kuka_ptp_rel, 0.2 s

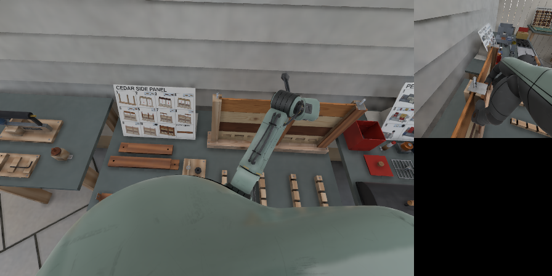R joints 56 20 101 -20 -78 70, 419 -577 1030, 46 -25 -85, -47 -88 0, 25, tips 22 26 129, 22 86 131, 8 54 75, -13 51 67. Torso joints 725. Base. Head -24 60. Camera 91 -27 1688, 46 -20 -87, -40 -92 0

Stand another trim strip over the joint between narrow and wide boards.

PTP_REL {A1 0.00, A2 0.04, A3 -0.09, A4 -0.01, A5 0.03, A6 0.01}
GRIP(9.8)
SET_thumb({thumb_x -0.8, thumb_y -1.9, thumb_z 1.1})
SET_index({index_x 0.5, index_y 3.0, index_z 0.6})
